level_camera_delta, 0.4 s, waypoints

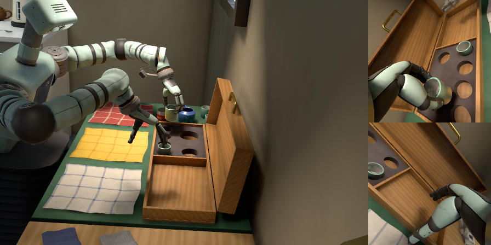R -70 549 1104, 0 100 0, 100 0 1, 81, tips 13 -10 103, 18 89 104, 3 90 105. L -4 568 1434, 0 100 0, -76 0 65, 39, tips 13 -12 105, 18 -64 106, 3 -64 106. Base. Camera 1483, 3 40 92, 100 -8 0

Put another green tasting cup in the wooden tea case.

R500500500500500500500 L485508416500522501485t501486498i499509499m500505499 B500500500
